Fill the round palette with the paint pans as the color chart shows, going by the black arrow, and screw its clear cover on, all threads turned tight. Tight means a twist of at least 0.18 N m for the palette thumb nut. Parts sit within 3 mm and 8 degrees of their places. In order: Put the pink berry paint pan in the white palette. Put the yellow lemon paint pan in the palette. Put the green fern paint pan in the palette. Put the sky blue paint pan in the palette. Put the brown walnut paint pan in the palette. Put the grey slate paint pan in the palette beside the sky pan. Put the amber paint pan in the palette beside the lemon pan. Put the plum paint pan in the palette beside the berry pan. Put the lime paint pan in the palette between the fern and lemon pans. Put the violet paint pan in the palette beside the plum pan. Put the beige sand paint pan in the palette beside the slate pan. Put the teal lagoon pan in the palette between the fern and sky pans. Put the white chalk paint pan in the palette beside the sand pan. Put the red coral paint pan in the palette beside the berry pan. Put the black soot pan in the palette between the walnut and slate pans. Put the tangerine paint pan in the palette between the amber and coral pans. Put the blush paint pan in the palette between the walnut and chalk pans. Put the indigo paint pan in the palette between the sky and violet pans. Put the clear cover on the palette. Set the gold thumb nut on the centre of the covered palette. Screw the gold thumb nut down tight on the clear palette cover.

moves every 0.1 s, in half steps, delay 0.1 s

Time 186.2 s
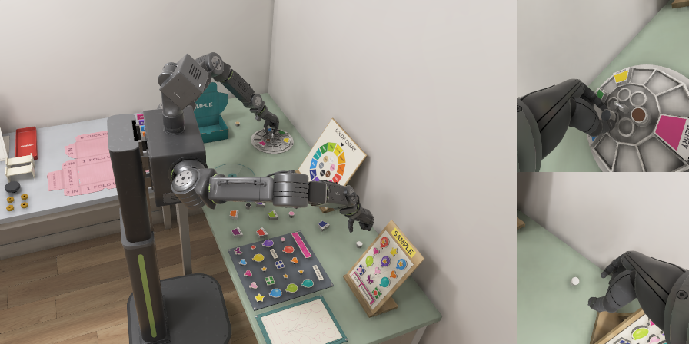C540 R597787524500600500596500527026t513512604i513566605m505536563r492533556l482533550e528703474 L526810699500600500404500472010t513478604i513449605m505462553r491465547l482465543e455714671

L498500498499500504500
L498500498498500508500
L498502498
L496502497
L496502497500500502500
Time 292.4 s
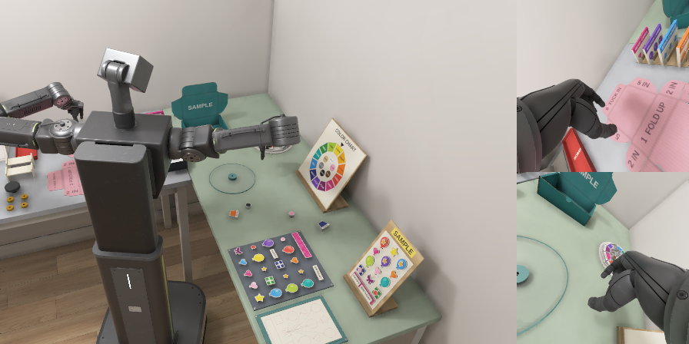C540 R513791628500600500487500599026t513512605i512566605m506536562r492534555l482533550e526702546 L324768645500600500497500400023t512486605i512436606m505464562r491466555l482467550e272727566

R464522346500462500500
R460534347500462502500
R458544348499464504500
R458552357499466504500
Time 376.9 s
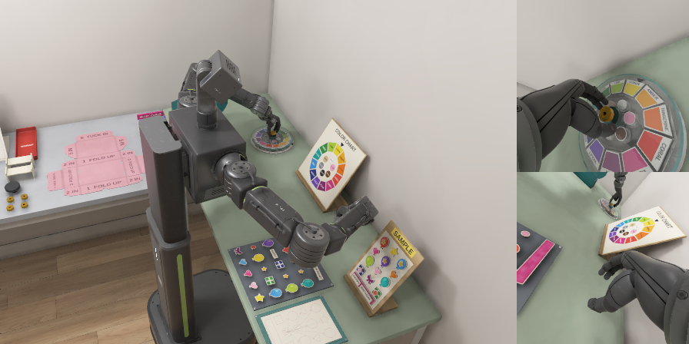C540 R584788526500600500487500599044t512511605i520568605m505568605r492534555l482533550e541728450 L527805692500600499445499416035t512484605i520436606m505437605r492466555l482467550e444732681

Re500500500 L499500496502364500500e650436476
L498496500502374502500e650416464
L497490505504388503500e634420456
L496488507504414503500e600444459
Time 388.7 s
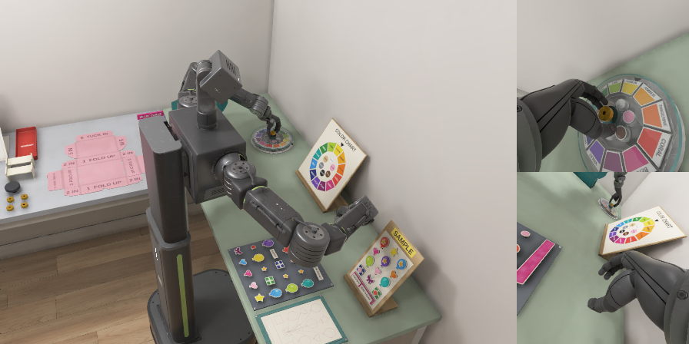C540 R584788526500600500487500599044t512511605i520568605m505568605r492534555l482533550e541728450 L527805692500600499441499419035t513485604i520437605m505437605r492465554l481467548e442731681

L501500496502358500500e638468485
Re502500502 L498500498502358502500e659426469
L498494502504372503500e656416458
L494490507505392503500e626424454
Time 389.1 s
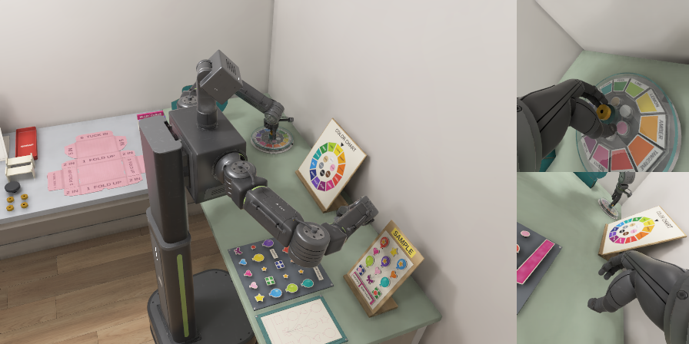C540 R584788526500600500487500599044t512511605i520568605m505568605r492534555l482533550e541728450 L528806691501600498515498401035t513485604i520437605m505437605r492466555l482467550e461728679

L496488507504426503500e583454464
Le548476477
hold
hold
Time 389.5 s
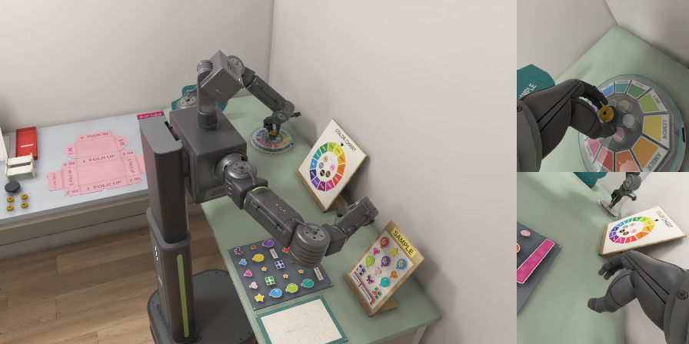C540 R584788525500600500487500599044t512511605i520568605m505568605r492534555l482533550e541728450 L528805692501600500552500415035t513485604i520437605m505437605r492466555l482467550e477719674

L498498500500498500500
hold
hold
hold
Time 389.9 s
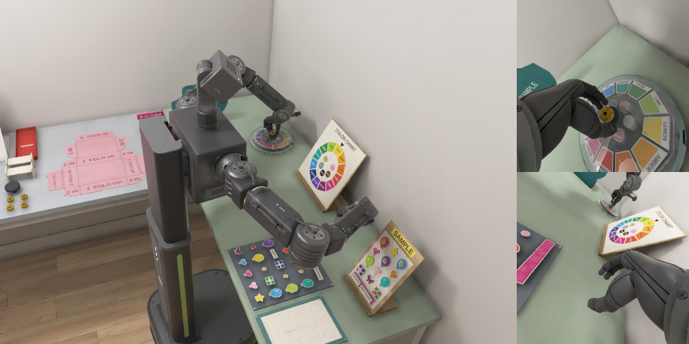C540 R584788526500600500487500599044t512511605i520568605m505568605r492534555l482533550e541728450 L528805692500600500553500415035t513485604i520437605m505437605r492466555l482467550e478718673

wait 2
L496502501500502500500t500495500i500503500m500504500
L495502503500504500500i500509500m500505500
L495502503500506500500t500495500i500504500
L496500501500508500500t500496500i500504500m500505500
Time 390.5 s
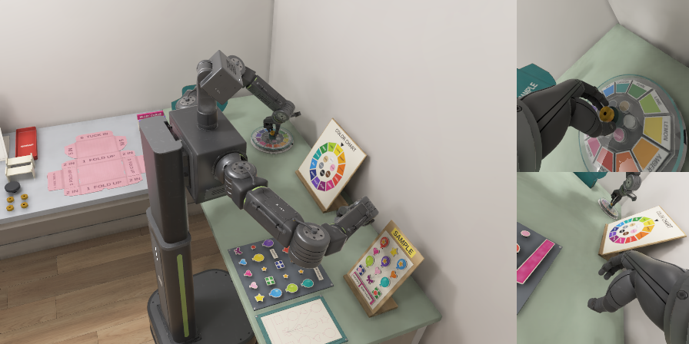C540 R584788526500600500487500599044t512511605i520568605m505568605r492534555l482533550e541728450 L528805692500600500552500415027t513481604i520442605m505441605r492466555l482467550e478718674

L496500501500510500500t500496500i500503500m500505500
L496502499500516500500t500496500
L498502500500534500500t500492498m500502499
L498502500500556500500t501480493i499507497m500507496r500500498l500499498
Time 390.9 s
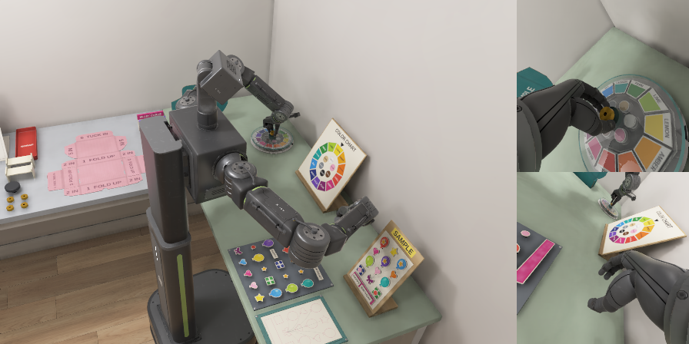C540 R584788526500600500487500599044t512511605i520568605m505568605r492534555l482533550e541728450 L528806692500600500546500411021t513478605i520445605m505445605r492466555l482467550e477718674

L496502499500588500500t503470487i498513495m500512494l501500498e434502525
L496502499500614500500t503469486i498514495m500513494r500500497l501500498e397528536
L496500499500630498500t503468484i498516494m499516493l500500498e368552538
L496500501500636498500t502469485r500500498l500500498e355562531
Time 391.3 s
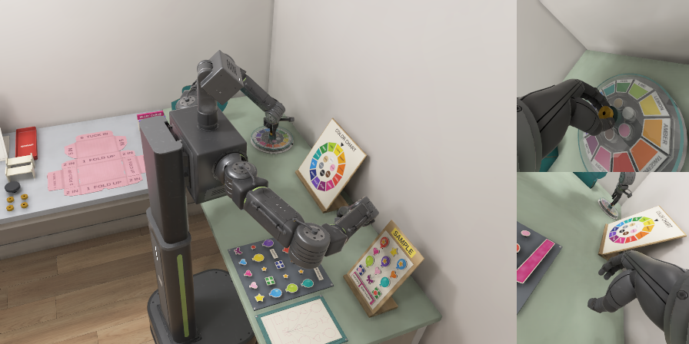C540 R584788525500600500487500599044t512511605i520568605m505568605r492534555l482533550e541728450 L528806692499600499499499400017t514475604i520446604m506445604r492466553l483467548e468718677

L495498503502640498500t502470486r500500498l500500498
Re500502502 L495498503502640498500t501473488i497514495m500515494r500500498l500499498e384536507
L495500503502634498500t500476490i498512496m501512495r500500498
L496500501500626498500t499480493i498510497m501509497r500500498l500499498
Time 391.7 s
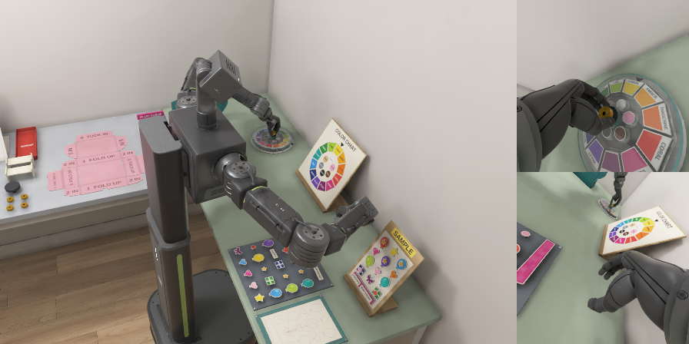C540 R584788526500600500487500599044t512511605i520568605m505568605r492534555l482533550e541728450 L527806692498600499429498429016t515475604i520446604m504446604r492467551l482467545e446726681

L496500501501614496500t498482494i499509498r500500498
L497500504501602496500t499484495m500509497r500499498e494500501
Re502502500 L499500506501592496500t500486495i499508498m500509497l500499499e498522500
L499500506501596496500t501486496
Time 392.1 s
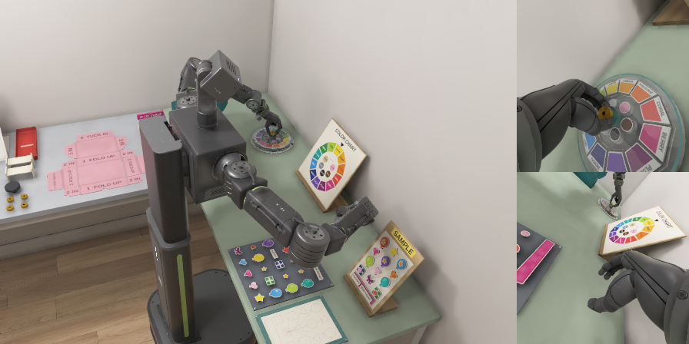C540 R584788526500600500487500599044t512511605i520568605m505568605r492534555l482533550e541728450 L527806692498600500401498485017t512475604i520446605m505444605r492466548l482466543e440726681

L499500504498606498500t500486496i499507498r500499499
L500500502496618497500t500484495i498509498m499510497
L500500500496628497500t499483494i498510497m499510496
L500500500495624495500r499499499
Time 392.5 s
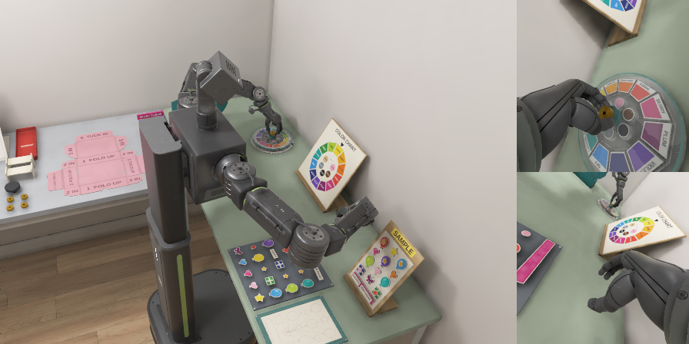C540 R584788525500600500488500599044t512511605i520568605m505568605r492534555l482533550e541728450 L527806693498600502410497543018t514475604i520445605m505445605r492465547l482465543e443732681

L500498500497608495500
L500498500496578497500
hold
Lt499482494
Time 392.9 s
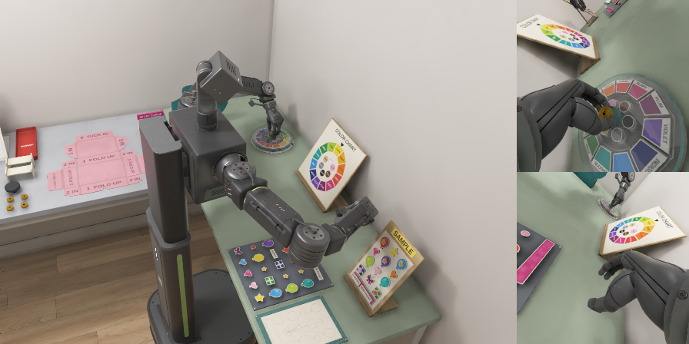C540 R584788526500600500487500599044t512511605i520568605m505568605r492534555l482533550e541728450 L527806693500600500446500584017t514475604i520446605m505445605r491464547l482465543e455737680

L500498500500506500500
hold
hold
L500498498500498500500t499487496i499507498m500507498
L500498498500492500500t500496499i500502499m500502499
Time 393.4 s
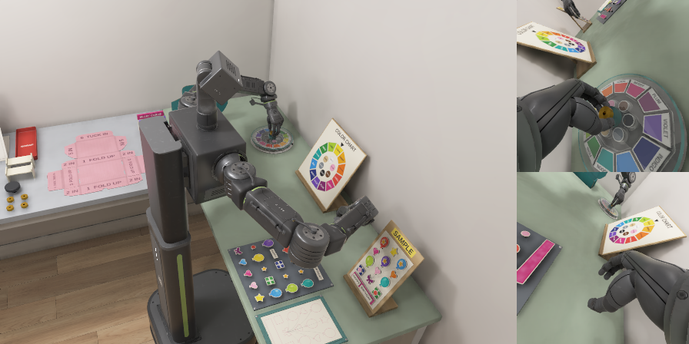C540 R584788526500600500487500599044t512511605i520568605m505568605r492534555l482533550e541728450 L527806693500600500451500587017t514475604i520446605m505445605r491464547l482465543e458738679

L500496498500472500500t500501500i500499500m500499500
L500496498500446500500t500501500i500498500m500498500
L500496498500412500500t500501500i500498500m500498500e425478509
L498498498500388498500t500501500i500497500m500497500
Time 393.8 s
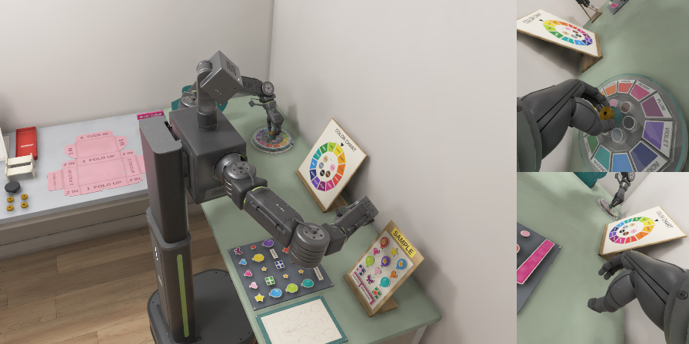C540 R584788526500600500487500599044t512511605i520568605m505568605r492534555l482533550e541728450 L528806693499600501435499576022t514478604i520444605m505443605r491464547l482465543e455737680

L496496497500380498500t500506500i500494500m500494500r500500501l500500501
L496496497499382496500t500507500i499494500r500501503l500501503
L499496496499388496500t499505500r500502506l501503504
L501496494497396495500i500498500l501502504
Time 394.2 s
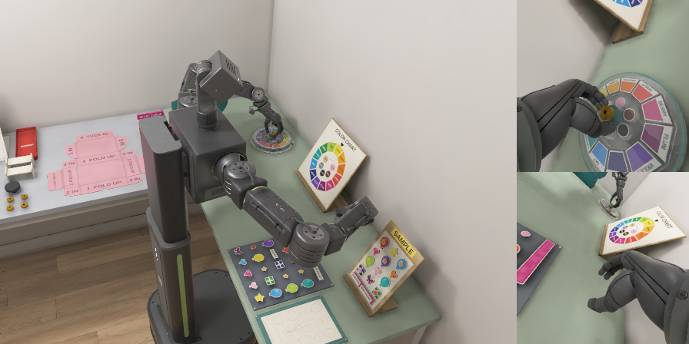C540 R584788526500600500487500599044t512511605i520568605m505568605r492534555l482533550e541728450 L527806693498600502402498521033t513483604i520438605m505438605r491465549l482466544e441732681

L501496494499400496500r500500503l500500502
L501496496499394496500r500499503l500500501
L502496500501384496500r500500502l500500501
L504496503503372495500l501501502e538510502
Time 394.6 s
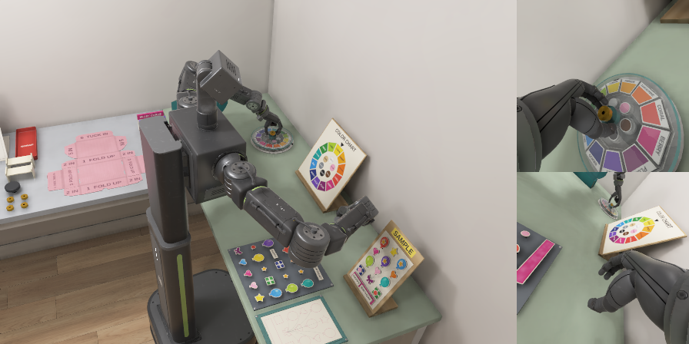C540 R584788526500600500487500599044t512511605i520568605m505568605r492534555l482533550e541728450 L527806692498600499407498464035t513484604i520437605m505437605r491466554l482467548e437730681

L504494503503364496500r500500501l500500501
L504494503505358497500r500500501l500500502
L502496502502356498500e605504495
L498502498502358500500e633474487
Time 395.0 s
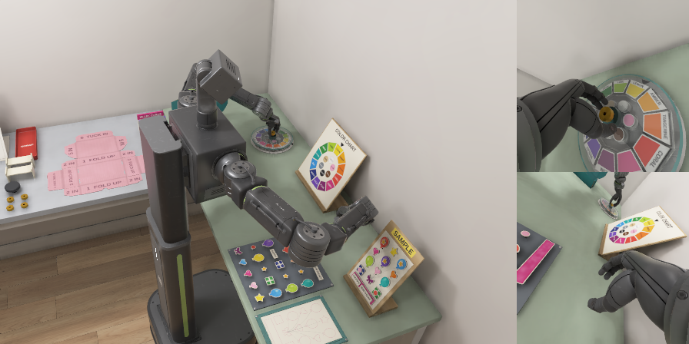C540 R584788526500600500487500599044t512511605i520568605m505568605r492534555l482533550e541728450 L528806692500600499456499410035t513484604i520437605m505437605r491466555l482467549e445732681

Re500506500 L498500498502358502500e659430473
L498494502504372503500e655418460
L497488505505390503500e630426455
L497486505505422503500e587450463
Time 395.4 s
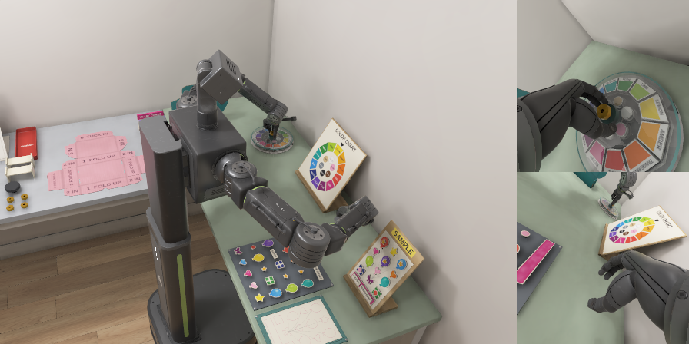C540 R584788526500600500487500599044t512511605i520568605m505568605r492534555l482533550e541728450 L528807692501600498529498404035t513484604i520437605m505437605r491466555l482467550e467725678

Le552476476
hold
L498498502500494500500
hold
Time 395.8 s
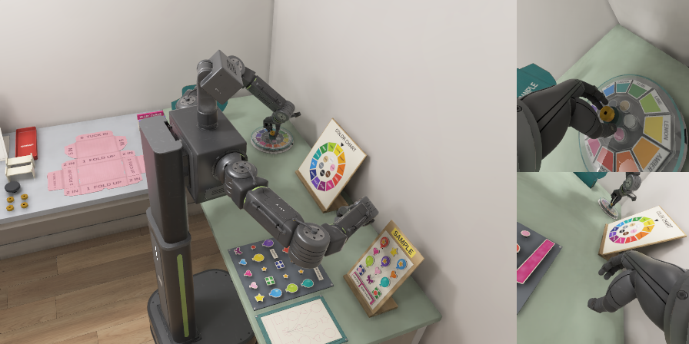C540 R584788526500600500487500599044t512511605i520568605m505568605r492534555l482533550e541728450 L528805692500600501553500415035t513484604i520437605m505437605r491466555l482467550e477719674

hold
L498500502500502500500t500496500i500503500m500503500
L498500502500504500500t500495500i500509500m500509500
L496500501500506500500t500495500i500504500m500504500
L498500502500506500500t500496500i500504500m500504500
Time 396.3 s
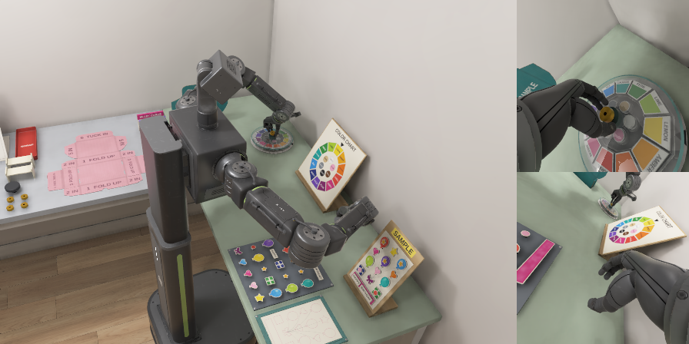C540 R584788526500600500487500599044t512511605i520568605m505568605r492534555l482533550e541728450 L528805692500600501552500415029t513482604i520440605m505440605r491466555l482467550e477719674

L498500502500510500500t500496500i500503500m500503500
L498500502500516500500t500500499i499500500m500499500
L498500500500536500500t501491498i499503499m500503499r500500499l501500499
L496502499500556500500t502478492i499509497m500509496r500500497l501500498e467486512
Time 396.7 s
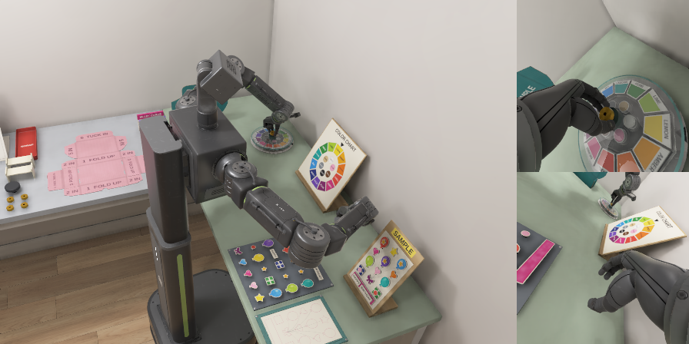C540 R584788526500600500487500599044t512511605i520568605m505568605r492534555l482533550e541728450 L528805693500600501548500412022t513479605i520444605m505444605r491466555l482467550e477719674

L496502499500588500500t503469487i499514495m500514494e436498524
L496502499498612500500t503468485i498515495m499514494l501500498e399522534
L496502499500630500500t503468484m499515493r500500498l501500498e368548538
Re503500505 L496500501500636500500t503467484i497516494m499517493r500500498e353564531
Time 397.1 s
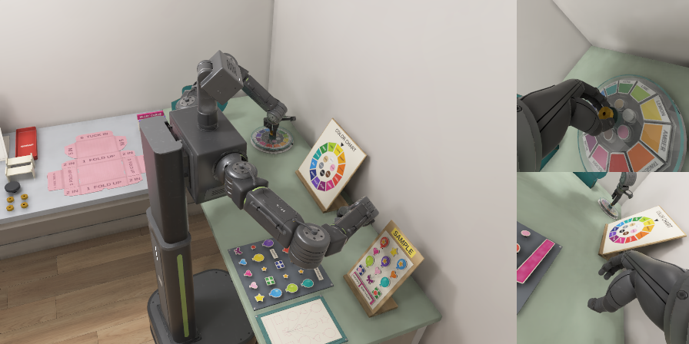C540 R584788525500600500487500599044t512511605i520568605m505568605r492534555l482533550e541728450 L528806692500600500508500400017t514475603i520446604m505445604r492466553l482467548e468718677

L495500503502640498500t502469485r500500498l500500498
L495500503502640498500t501471486m500516493r500500498l500500498e384536507
L493500503502634498500t499474488i499514495m501514494r500500498
L493500503500626498500t497477491i500512497m501511496r500500498l500499498
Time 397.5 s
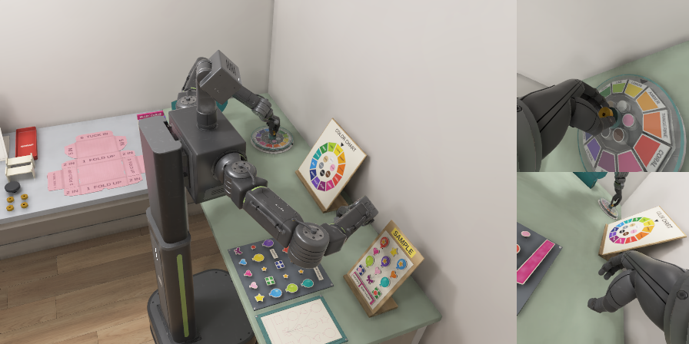C540 R584788526500600500487500599044t512511605i520568605m505568605r492534555l482533550e541728450 L528806692499600499437499423015t517474603i518446604m503446604r492466551l482467546e446726681

L495500503500614498500t496480492i500510497m501510496r500499498
Re502498500 L497500505501600496500t496482494i499509498m500509497e490504500
Re502496500 L499500506501592496500t497485495i499507498m501508497l500499499e498526500
L498500508501596496500t497486496i499506498r500499499
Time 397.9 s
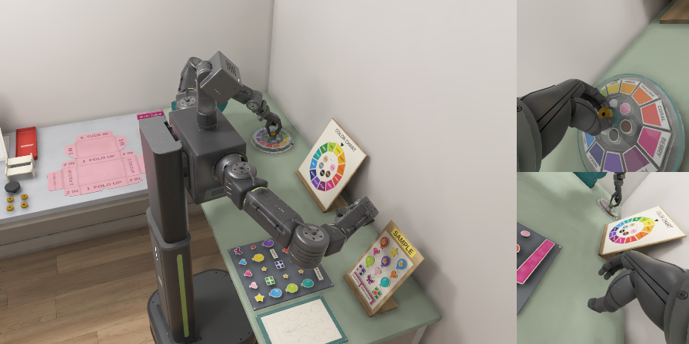C540 R584788525500600500488500599044t512511605i520568605m505568605r492534555l482533550e541729450 L527806692498600500402498479016t514475604i520446605m504445605r492466548l482466544e440726681

L499500506498606498500t497487496m500507498
L499500504496618497500t497488497i499505499l500499499
L502500502496628497500t497486495i499506498r500499499
L502500500495624495500t497483494i499507498m500509497
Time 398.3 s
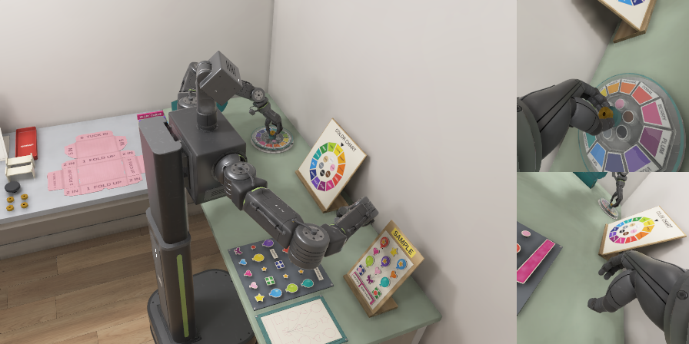C540 R584788525500600500487500599044t512511605i520568605m505568605r492534555l482533550e541728450 L527806692498600502406497534017t514475604i520446605m505445605r492465548l482465543e443732681

L502500500497608495500i499508498
L502500498496578497500t498482493m500510496e574516487
Lt498481493
L502498498498520500500
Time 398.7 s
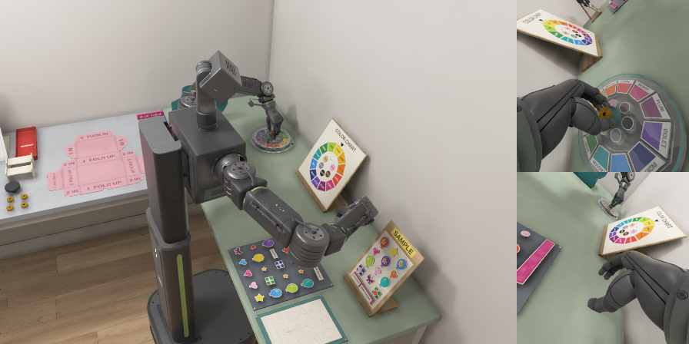C540 R584788526500600500487500599044t512511605i520568605m505568605r492534555l482533550e541728450 L527806693500600501443500582017t514475604i520447605m506445605r492464547l482465542e456737680

hold
Lt498482494m499509497
Lt497483494i498506498
Lt498488497i499504499m500506498
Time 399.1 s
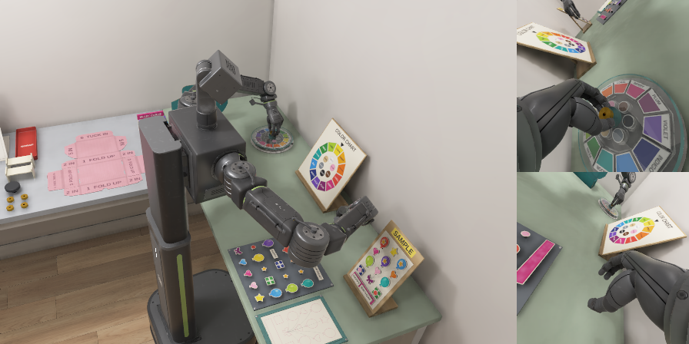C540 R584788526500600500487500599044t512511605i520568605m505568605r492534555l482533550e541728450 L527806693500600500451500587017t513476604i520447605m505445605r492464547l482465542e459737679

L502498498500498500500t499496499i500501499m500502499
L502498498500490500500t500501500i501499500m501499500
L502498498500468500500i500498500m500498500
L502498498500442500500t500501500i500498500m500498500
L500498498500410500500t499501500i500497500m500497500
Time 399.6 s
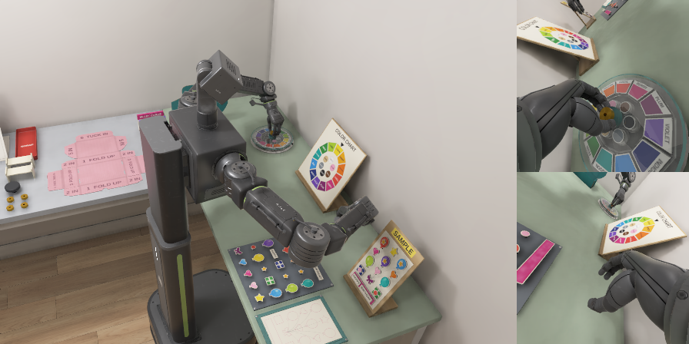C540 R584788526500600500487500599044t512511605i520568605m505568605r492534555l482533550e541728450 L528806693500600500443500582021t514479604i521445605m506444605r492464547l482465542e457737680

L498498498500386498500t499505499i500493500m500494500r500500501l500500501e411468508
L496498497500380498500t499506499r500501503l500501503
L497496495499382496500t499505500i499495500l501502505
L499496496499390496500m500498500r500502505l500501503
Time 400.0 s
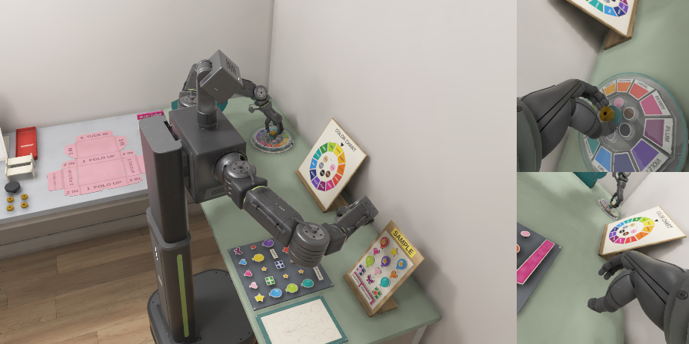C540 R584788526500600500487500599044t512511605i520568605m505568605r492534555l482533550e541728450 L527806693498600501406498535032t513483604i520439605m506438605r492465549l482465544e445733681

L501496494497398495500r500500504l501502503e472482498
L501496494499402496500l501501502
L501496496499396496500r500500503l501501502
L502496500501386496500t500499500
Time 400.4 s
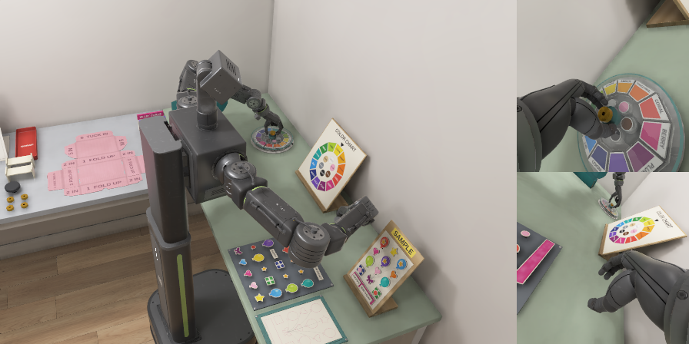C540 R584788526500600500487500599044t512511605i520568605m505568605r492534555l482533550e541728450 L527806692498600500402498478035t513485604i520438605m506437605r492465553l482467548e438729681

L504494503503374496500l500500501
L504494503503366496500l500500501
L504496503505360497500
L502498502504356499500e601512494
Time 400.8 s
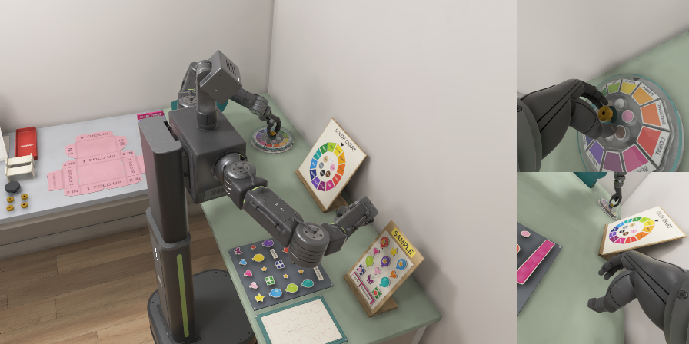C540 R584788526500600500487500599044t512511605i520568605m505568605r492534555l482533550e541728450 L528806692499600498439498421035t513484604i520438605m506437605r492466555l482468549e442731681

L500500498502360500500e627482487
Re502500502 L498500498502366500500e646436475
L496496499504378503500e644416464
L495490505504392503500e629420457
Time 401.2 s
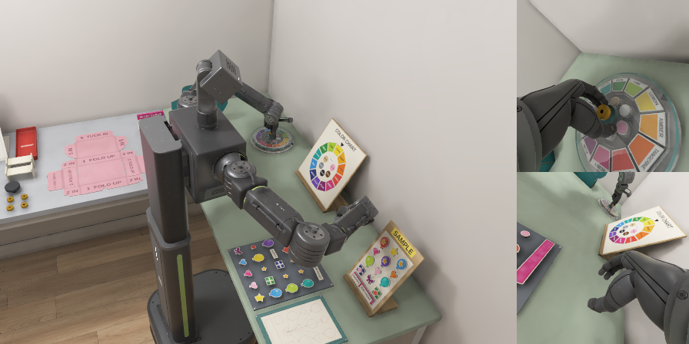C540 R584788526500600500487500599044t512511605i520568605m505568605r492534555l482533550e541728450 L528807691501600498510498401035t513484604i520438605m506436605r492466555l482468550e460730680

L496488507504416503500e596444461
L497490505502448500500e561466472
Le529488486
hold
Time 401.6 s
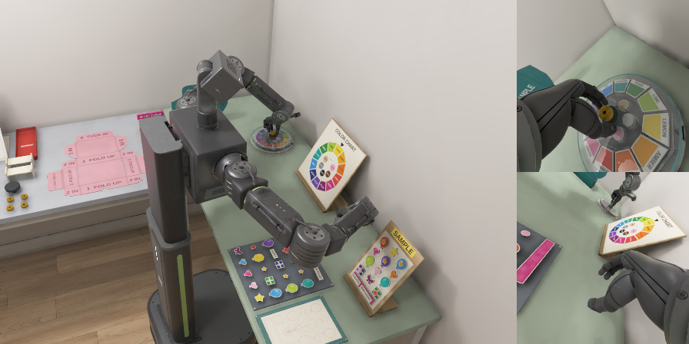C540 R584788525500600500487500599044t512511605i520568605m505568605r492534555l482533550e541728450 L528806692501600500551500414035t513484604i520438605m506437605r492466555l482468550e477719674

hold
hold
L498498500500502500500t500498500i500501500m500502500
L498498502500504500500t500495500i500504500m500507500
L498500502500506500500m500504500
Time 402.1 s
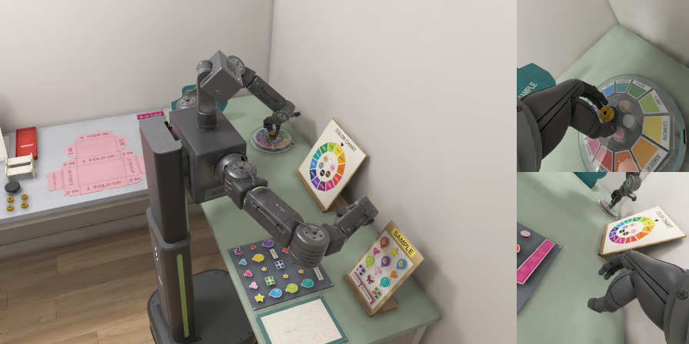C540 R584788526500600500487500599044t512511605i520568605m505568605r492534555l482533550e541728450 L528805692501600500553500415033t513484604i520438605m506438605r492466555l482468550e478719674

L496500501500506500500t500496500m500504500
L496500501500510500500t500496500i500503500m500504500
L498500500500516500500t500496500i500503500m500504500
L498502500500534500500t500496500i500503500m500503500
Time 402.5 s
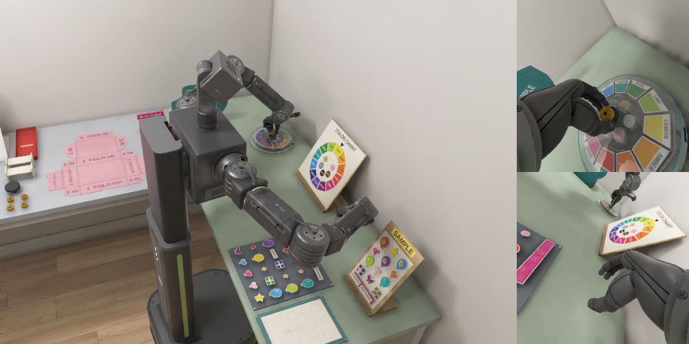C540 R584788526500600500487500599044t512511605i520568605m505568605r492534555l482533550e541728450 L528805693501600500549500413023t513478604i520442605m506443605r492466555l482468550e477719674

L498502500500556500500t500501500i500503500m500499500
L496502499500588500500t501488497i500505499m499507498e434500525
L498502500500612500500t502473490i499511497m499513495r500500497l500500498e399522534
L498500498500630500500t504464482i498516494m499518491e366548538
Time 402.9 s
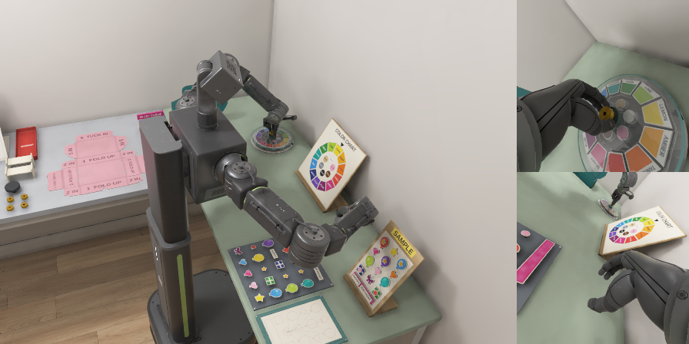C540 R584788525500600500487500599044t512511605i520568605m505568605r492534555l482533550e541728450 L528806693500600500517500401019t514477604i520444605m505445605r492466555l482468550e472718676

Re502500502 L498500498500636498500t503468484i498515494m500516492l501500498e355564529
L498498502502638498500t503470486i498516494m500516493r500500498l501499498
L498498502502638498500t502473488i497515495m500515494r499500498e391532504
L500498500502630498500t502476490i497513496m499513495r499500498l500500498
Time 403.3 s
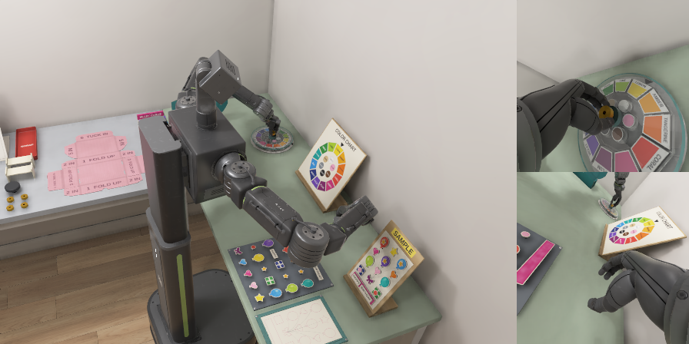C540 R584788526500600500487500599044t512511605i520568605m505568605r492534555l482533550e541728450 L527806693499600499445499417017t513475604i521445605m505446605r492466552l483467547e450725681

L498498500500624498500t501479492i498510497m499511496r500500498l500500498
L498498500500612498500t501483494i499508498m500509497r500500498e475498501
L500498500501600496500t501486495i499507498m501508497r500499498l500499498
Re502500502 L500498502501592496500t501488496r500499498e498522500
